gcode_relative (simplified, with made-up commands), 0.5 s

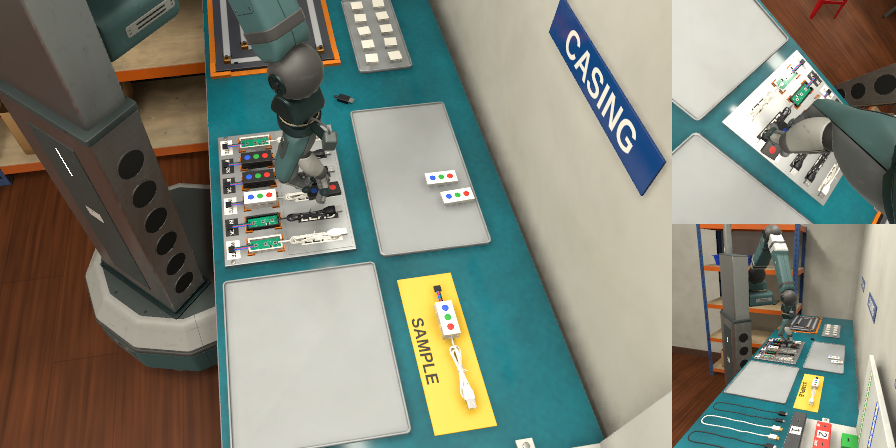R 22 -497 74, 43 -43 -80, -57 56 -60, 0, tips 43 60 112, 21 42 63, 5 46 118. Base. Camera -467 -866 846, 46 33 -82, 57 -82 -1

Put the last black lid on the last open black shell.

G91 G1 X-16.8 Y56.0 Z0.6 A-0.1 B0.0 C7.3 S0.0
